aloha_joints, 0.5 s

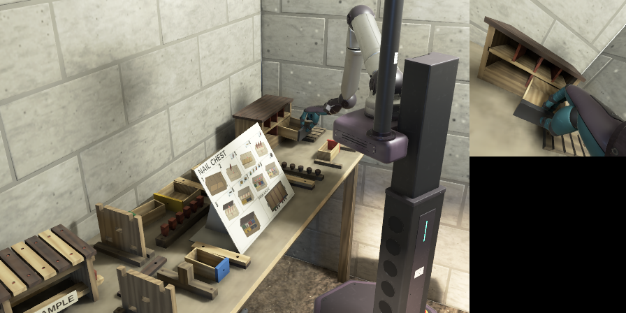R joints 28 62 2 106 -57 -49 19, 557 -80 83, 28 22 -93, 90 27 33, 5, tips 16 35 125, 25 54 126, 7 56 125, -10 43 56, -22 42 51. Torso joints 823. Base. Camera -1007 1295 930, 76 -49 -43, -55 -83 -3
[0.484, 1.090, 0.026, 1.854, -0.992, -0.859, 0.326, 0.05, 0.016, 0.035, 0.125, 0.025, 0.054, 0.126, 0.007, 0.056, 0.125, -0.010, 0.043, 0.056, -0.022, 0.042, 0.051, 0.823, 0.000, 0.000, 0.000]

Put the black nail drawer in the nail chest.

[0.470, 1.076, 0.028, 1.824, -1.029, -0.813, 0.375, 0.00, 0.019, 0.056, 0.117, 0.021, 0.041, 0.120, 0.005, 0.048, 0.122, -0.010, 0.042, 0.056, -0.021, 0.042, 0.051, 0.823, 0.000, 0.000, 0.000]
